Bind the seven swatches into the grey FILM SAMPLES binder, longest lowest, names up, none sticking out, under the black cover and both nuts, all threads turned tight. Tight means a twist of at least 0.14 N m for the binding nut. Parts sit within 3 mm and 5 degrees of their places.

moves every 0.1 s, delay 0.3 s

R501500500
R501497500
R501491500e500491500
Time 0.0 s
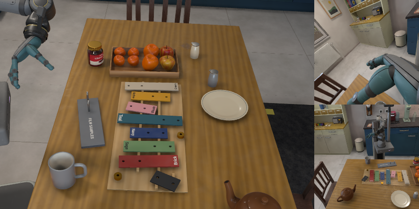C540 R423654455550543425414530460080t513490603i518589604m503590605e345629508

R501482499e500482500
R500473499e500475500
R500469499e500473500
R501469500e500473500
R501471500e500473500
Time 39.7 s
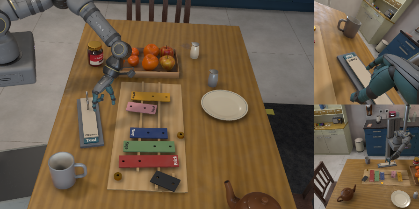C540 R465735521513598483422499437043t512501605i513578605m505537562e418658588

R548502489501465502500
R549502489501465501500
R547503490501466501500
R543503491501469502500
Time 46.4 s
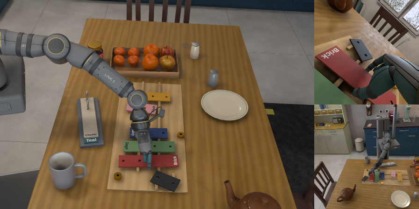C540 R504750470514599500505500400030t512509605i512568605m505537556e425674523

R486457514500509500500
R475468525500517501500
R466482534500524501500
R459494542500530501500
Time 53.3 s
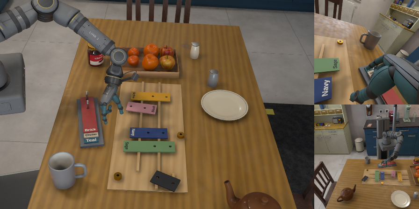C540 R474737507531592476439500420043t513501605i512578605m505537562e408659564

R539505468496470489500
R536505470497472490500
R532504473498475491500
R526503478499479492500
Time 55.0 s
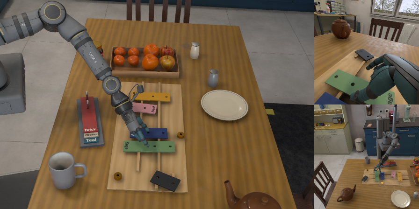C540 R501740488561579502503500400043t513501605i512578605m505537562e417661551

R505525498500500501500t500504500i500496500m500499500
R504525498t500511500i500489500m500500498
R502521499t500498500i500501500m499500500
R500513499t500497499i500505499m500500501
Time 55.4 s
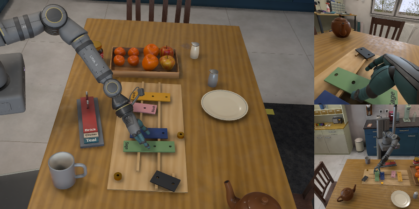C540 R503745488561579502503500400039t513504605i513574606m505536562e418666550

Rt500494499i500508499
hold
Ri500501500
hold
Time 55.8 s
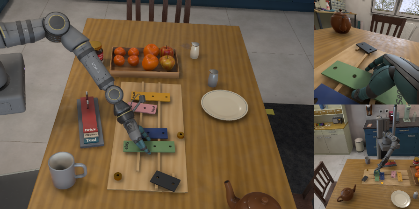C540 R503751487560580502503500400039t513504605i513575605m505536562e419671550

hold
Rt500506500i500494500
hold
Ri500494500
Rt500504500i500495500
Rt500499500i500499500
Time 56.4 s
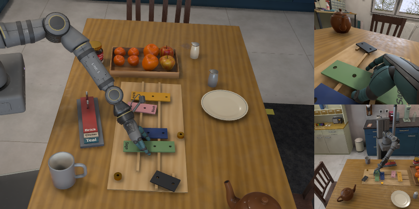C540 R503751487560580502503500400034t513507604i513572605m505536563e419671550

Rt500508500i500491500m500500499
Rt501516498i501483498m500500497
Rt501523497i502478496
Rm500500497
Rt501524496i502477495m500500497
hold
Rm500500497
R500497500
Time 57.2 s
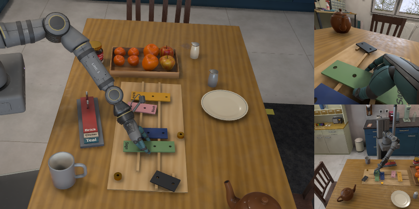C540 R503751487560580502503500400030t513509604i513568605m505536559e419671550

R500492500
R500482500m500500498
R500469500
R496459502500498500500
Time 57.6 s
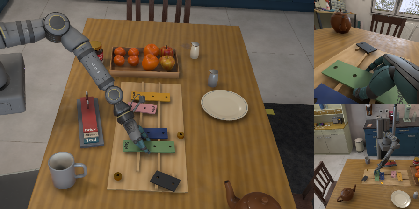C540 R503750487560580502503500400030t513509605i512568605m505536556e419670550

R489455507500493500500m500501498
R477462515500486500500
R465477524500478500500
R455490531500472500500
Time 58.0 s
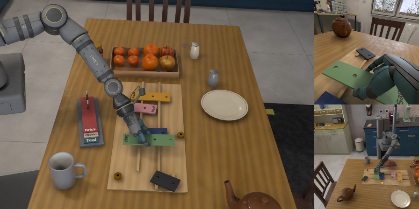C540 R502738488560580503506500400030t513509605i512568605m505537554e417659550

R449498536500468500500e480455491
R448500539501465500500e482462489
R448501539501465500500
R451500537501464501500
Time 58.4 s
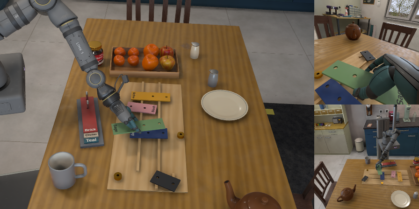C540 R488732497557580519533499406030t513509605i512568605m505537553e410642550

R454500534501465501500
R458500531501465501500
R462500528501465500500e501495488
R466500525501465500500
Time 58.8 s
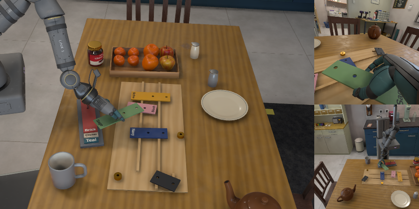C540 R471732510545580540567499426030t513509605i512568605m505537553e405633546

R470500522501465500500
R473501520501465501500
R476501518500464501500
R478501516500466501500e510510494
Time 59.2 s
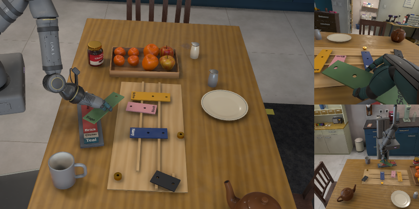C540 R458732519526580555591499458030t513509605i512568605m505537553e406631542

R481500514500468500500e509511497
R484502512500472500500t500524496
R487505510500477500500
R491508507500483500500
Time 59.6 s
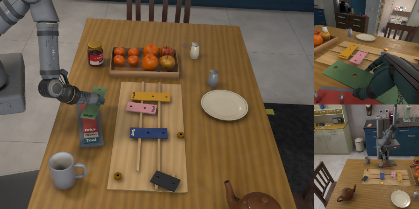C540 R450732526503580560600500496030t513509605i512568605m505537553e409634540

R494512505500489501500
R497511502
hold
R500503500
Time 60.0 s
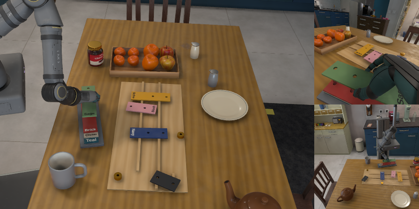C540 R446735528489580559598500518030t511509604i512568605m505537553e412637539

hold
hold
hold
R500499500501501500500
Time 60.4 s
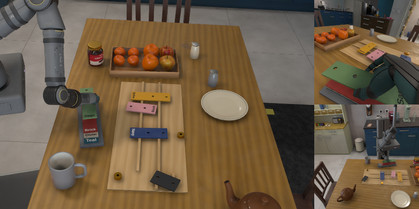C540 R445737529488580559598500520030t511509604i512568605m505537553e413639539

R500499500502501500500
hold
R500500500
R500503500501500500500
R500506500
R500510500
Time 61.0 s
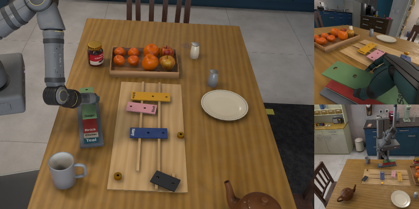C540 R445737529488579560598500519030t511509604i512568605m505537553e413639538

R501513500
R500518500
R500522500
R500521500
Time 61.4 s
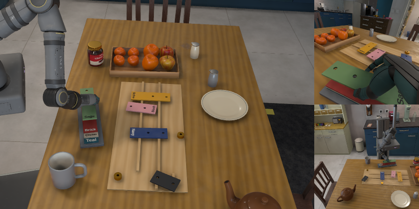C540 R445739529488578561598500519030t511509604i512568605m505537553e415641538

R501517499e508516500
R501510500
hold
R500501500
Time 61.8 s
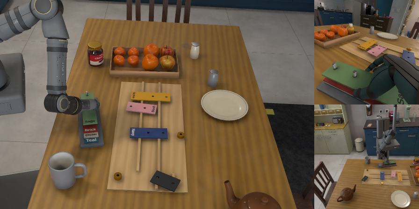C540 R445746529488578561598500519030t511509604i512568605m505537553e418647537

hold
hold
Rt502512499i502488499
Rt500499500i500499500
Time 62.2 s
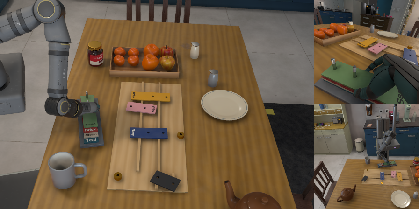C540 R445747529488578561598500519030t511509604i512568605m505537553e418648537

Ri500501500
Rt499499500i499502500
Rt500499500i500502500
Rt500498500i500502500
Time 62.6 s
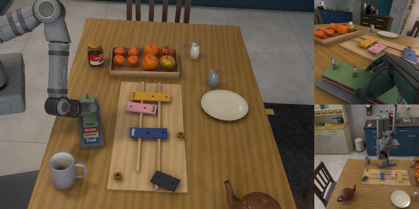C540 R445747529488579561598500519033t511507604i512568605m505537553e418648537

Rt501493500i501508500m500499503
Rt501494500m500500505
Rt501496500m500500506
Rt501499500i500501500m500500505
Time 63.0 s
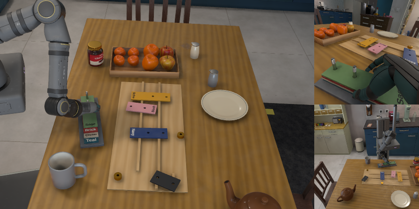C540 R445747529488579561598500519036t511506604i512571605m505537553e418648537

Rm500500505
hold
R500497500m500500502
R500493500
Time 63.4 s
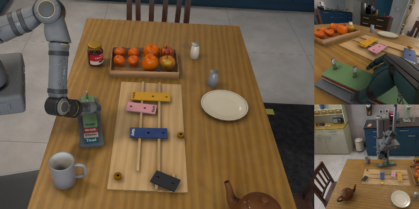C540 R445747529488579561598500519044t512500605i512578605m505537560e418648537

R501483500
R502471501500501500500
R508466504500505500500
R517470509500512500500
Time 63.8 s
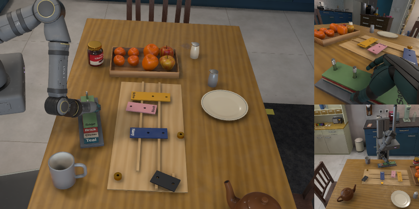C540 R445746529488579561598500519044t513500605i512577605m505537562e417647537

R529481515500519500500e480477516
R539492520500525500500e482485520
R545501523500530500500e484492523
R549504525500533500500e485496525
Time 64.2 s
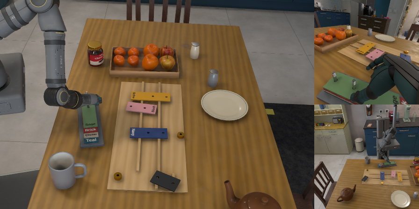C540 R449736531493579561599500512044t513500605i512577605m505537562e411637540

R549505526499534500500e486501527
R547505526499534500500e486504530
R544505525499534500500e486509534
R540505523500535500500e485515538
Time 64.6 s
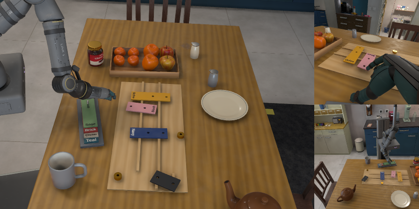C540 R464736538513579560598500478044t513501605i512577605m505537562e406635548

R537505521500535500500
R534505520500535500500
R532505519500535500500
R530505519500535500500
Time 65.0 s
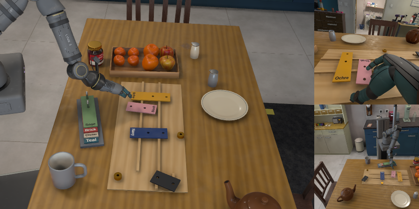C540 R479737546535579550582500443044t513501605i512577605m505537562e401638559

R528504519500534500500
R526502521500533500500
R524502520500532499500e488577518
R521502518499530499500
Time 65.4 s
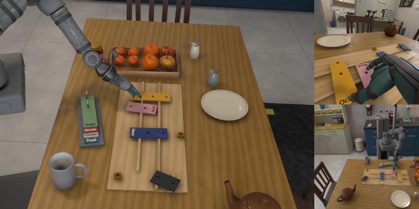C540 R490739551551580532553500415044t513501605i512577605m505537562e393655575

R517503513499527500500
R513502509499522500500
R510502506499517500500
R507501503499512500500
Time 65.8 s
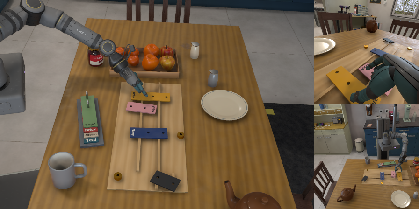C540 R499740557559579512520500402044t513501605i512577605m505537562e391677579

R504501501500507500500
hold
hold
hold
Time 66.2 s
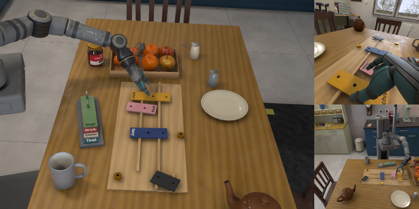C540 R502740559561580500500499400044t513501605i512577605m505537562e397682574

hold
R502504499t500502500i500498500
R504510499t501507501i501493501m500500499
R505518499t500502500i500498500m499500500
R505523499t500499500i500502500m500500501
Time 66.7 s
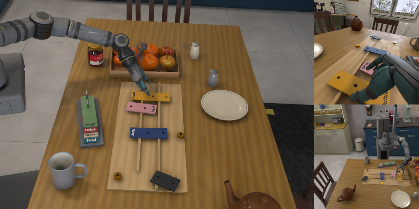C540 R502741559561580499499500400044t513501605i512577605m505537562e398683574

R504523500m500500501
R503519499
R501512499
hold
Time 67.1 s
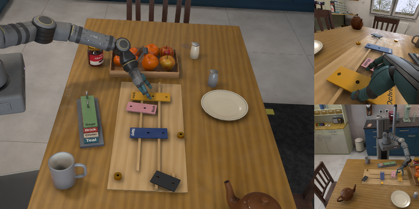C540 R504747559561580499499499400041t513502605i512576606m505537563e401687571

hold
hold
hold
Rt500504500i500496500
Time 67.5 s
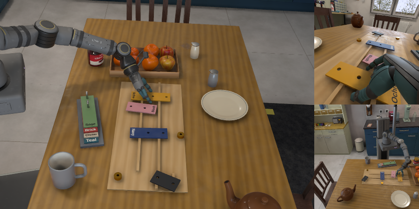C540 R504751559561580499499500400043t513501605i512577606m505537563e402689569

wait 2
Rt500503500i500497500
Rt500503500i500496500
hold
Rt500503500i500496500
Rt500503500i500496500
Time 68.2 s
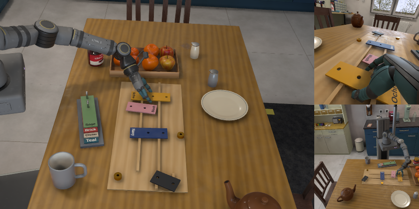C540 R504751559561580499499500400034t513507605i512571606m505537563e402689569

Rt500499500i500499500
Rt501508499i501492499m500500498
Rt501517498i502484498m500500497
Rt501522497i502479496
Rm500500497
Rt501524496i502477495m500500497
hold
Rm500500497
R500497500
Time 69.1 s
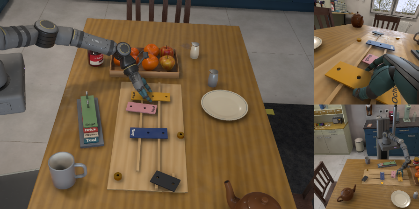C540 R504751559561580499499500400030t513509604i513568605m505537558e402689569

R500492500
R500481499t502524496m500500498
R500468499
R497458497501497500500
R490455494501492500500m500501498
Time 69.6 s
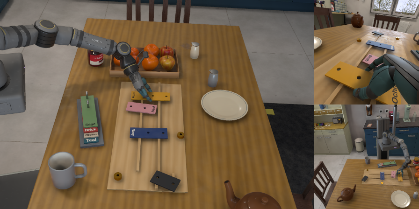C540 R504749559561580499499500400030t512509604i513568605m505537556e401687570

R480463490500483500500
R471477484500475500500
R463491480500470500500
R459499476499468500500
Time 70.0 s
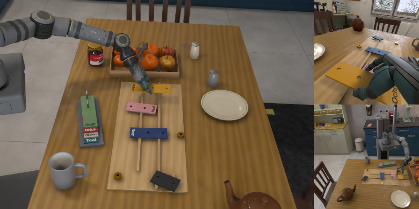C540 R502736559561580503504501400031t512509605i513568605m505537553e394676577

R457502476498467500500
R457501476498466500500
R459500479499465500500
R460497482500464499500
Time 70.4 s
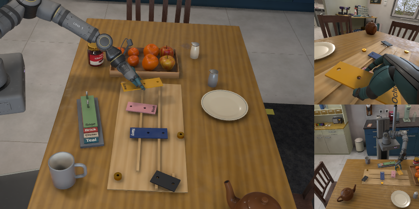C540 R491733553556579523537501407031t512509605i513568605m505538553e387654578

R462496484501463499500
R461497483502463500500
R461499482502464500500
R461500481501464501500e516491460
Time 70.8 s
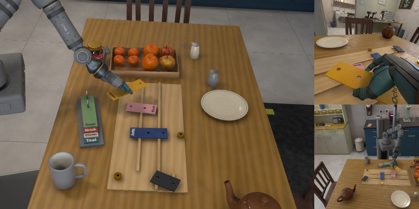C540 R477733546543580541570499429031t512509605i513568605m505538553e396632558

R461500480501465501500e515498467
R461500480501465501500e516503472
R462501480501466501500
R464501480500469501500
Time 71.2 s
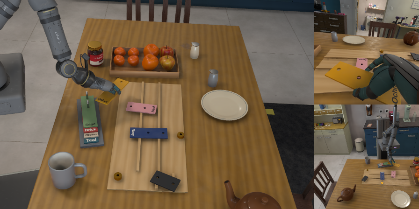C540 R464732541523580556593498463031t512509605i513568605m505538553e401627544

R469503482500473501500
R475505485500478501500
R483509488500484501500
R490512493500490501500
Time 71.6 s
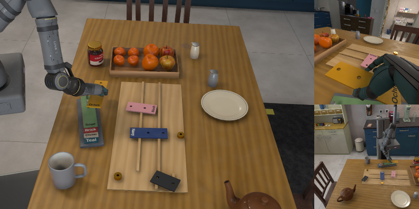C540 R450732535501579561600499500031t512509605i513568605m505538553e406629536

R495512496
hold
hold
hold
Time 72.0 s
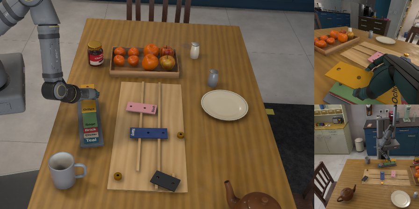C540 R444735532489579560598499518031t512509605i513568605m505538553e410633534

R500500499500499500500
hold
hold
hold
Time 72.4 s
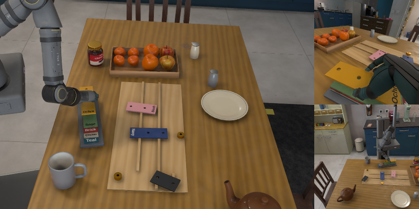C540 R444737532489579560598500519031t512509605i513568605m505538553e411634534

R502500500499501501500t503524496
R503500499
hold
R501500499499500500500
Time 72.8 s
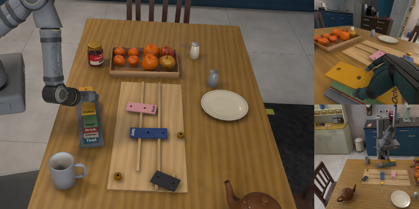C540 R444737532488579560598500520031t513509605i513568605m505538553e411634534

R500502500
R500505500
R500508500
R500511499
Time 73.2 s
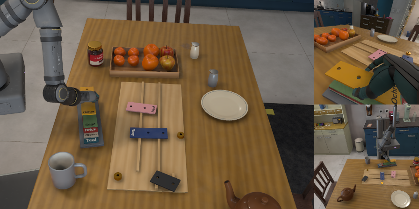C540 R445737532488580559598500519031t514509605i513568605m505538553e411634534

R500516500
R500520500e511519501
R500519500
R501515500
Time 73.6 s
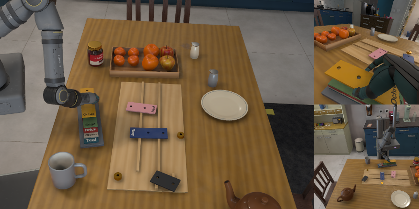C540 R444740531488580559598500519031t514509605i513568605m505538553e413637534

hold
R500504500
hold
hold
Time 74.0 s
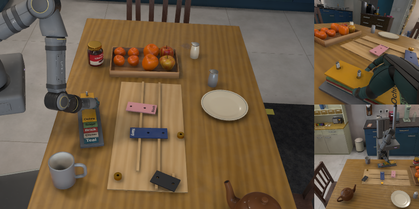C540 R444746532488580559598501519031t514509605i513567605m505538553e416642534

hold
Rt501512499i501488499
Rt499500500i500499500
Rt500499500i500501500
Rt500499500i500501500
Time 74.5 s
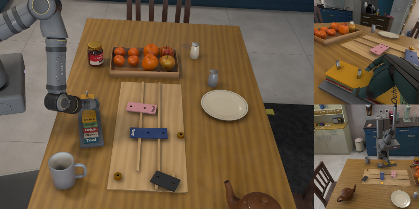C540 R444746532488580559598500519031t514509605i513568605m505538553e416642534

Rt500499500i500502500
Rt500498500i500502500
Rt500492500i500509500m500499504
Rt500494500i500507500m500500505
Rt500496500m500500505
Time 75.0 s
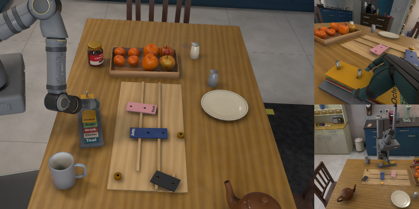C540 R444746532488580559598500519035t513506605i513570605m505538553e416642534

Rm500500505
Rm500500504
Rm500499504
R501497499
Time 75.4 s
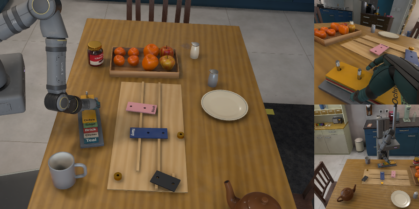C540 R444746532488580559598500519044t513500605i512577605m505537558e416642534

R501493499
R501483499500501500500t499501500
R501472499500502500500
R503468498500506500500t500501500
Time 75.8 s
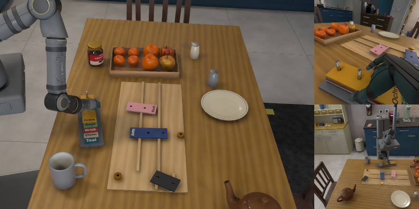C540 R445746532488580559598500519044t513500605i512577605m505536562e416642534

R508473495500513500500
R513483493500521501500
R516492491500528501500e488487507
R518498490500531500500e491492509
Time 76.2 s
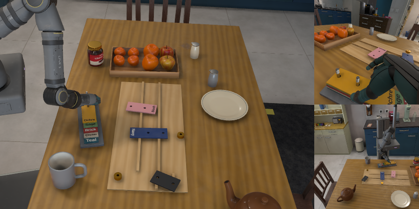C540 R445737531491580559599500515043t513501605i512577605m505536562e410633534

R520501489500533500500e493495511
R522503488500533500500e494497512
R524503487499534500500
R528504486499534500500
